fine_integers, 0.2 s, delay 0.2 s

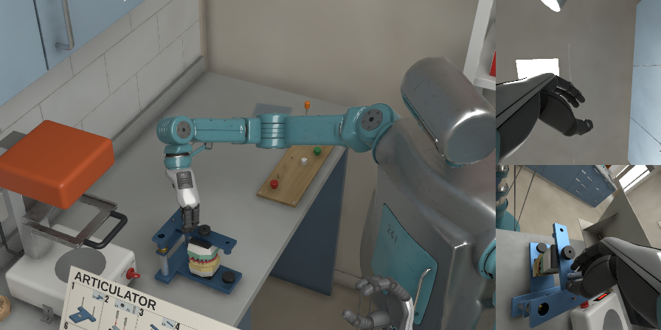R 484 -359 1065, 10 -8 -99, 11 99 -7, 21, tips 15 29 124, 24 66 126, 6 65 125. L 384 216 1344, 85 -7 52, 53 9 -84, 36, tips 15 -21 124, 24 -72 126, 6 -72 125. Base. Camera 841 831 2207, -31 -72 -62, -92 40 0
48430,-35865,106526,1696,30341,-1108,2141,1544,2871,12411,2355,6555,12582,619,6468,12531,38420,21635,134357,-7050,8651,-13762,3612,1481,-2120,12423,2375,-7227,12571,633,-7236,12526,0,0,0

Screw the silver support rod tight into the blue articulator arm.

48323,-35815,106391,1838,31279,-28,2191,1562,2854,12412,2350,6548,12583,618,6460,12534,38413,21633,134358,-7048,8651,-13762,3612,1481,-2120,12423,2375,-7227,12571,633,-7236,12526,5,19,-1
